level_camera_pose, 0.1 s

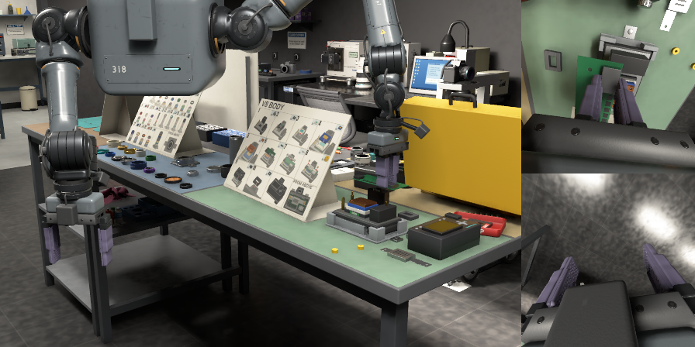R -351 437 1053, 0 100 0, -99 0 15, 94. L 297 387 1375, 1 100 0, -79 0 -61, 21. Base. Camera 1393, 0 26 97, 100 2 0
R412609513500600500401500515094 L574597594501600500421500439021 B500500500

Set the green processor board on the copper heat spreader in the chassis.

L567599588501600500421500439000
